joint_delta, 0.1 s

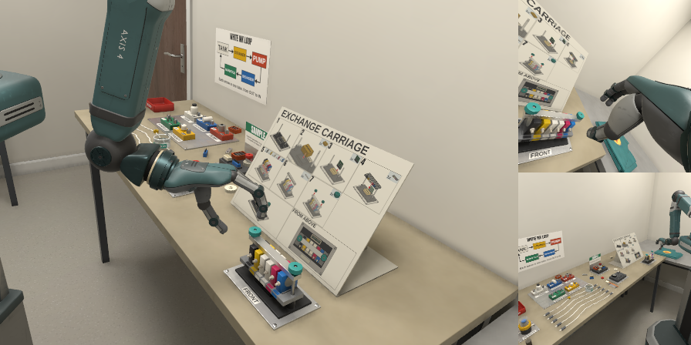R joints 88 56 139 -85 0, 89 -452 188, 2 -54 -84, 2 -84 54, 60, tips 15 10 125, 24 84 125, 6 84 125. Torso joints 836. Base. Camera -479 -528 541, 90 8 -42, 12 -99 7

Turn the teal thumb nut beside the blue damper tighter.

done
